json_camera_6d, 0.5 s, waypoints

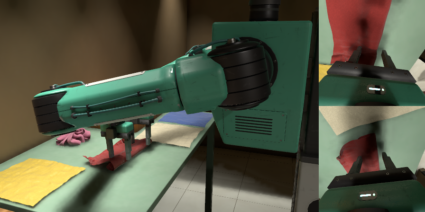R -77 141 1243, 4 99 12, 89 2 -45, 62. L -142 177 1114, 8 97 23, 90 3 -44, 62. Base. Camera 489, -1 -97 -26
{"right": {"position": [-0.077, 0.141, 1.243], "rotation": [0.447, -0.121, 0.887, 0.894, 0.020, -0.448], "gripper": 0.062}, "left": {"position": [-0.142, 0.177, 1.114], "rotation": [0.434, -0.240, 0.868, 0.898, 0.032, -0.440], "gripper": 0.062}, "base": [0.000, 0.000, 0.000]}

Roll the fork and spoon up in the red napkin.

{"right": {"position": [-0.074, 0.156, 1.247], "rotation": [0.450, -0.121, 0.885, 0.892, 0.022, -0.451], "gripper": 0.062}, "left": {"position": [-0.140, 0.192, 1.119], "rotation": [0.435, -0.242, 0.867, 0.897, 0.033, -0.441], "gripper": 0.062}, "base": [0.000, 0.000, 0.000]}
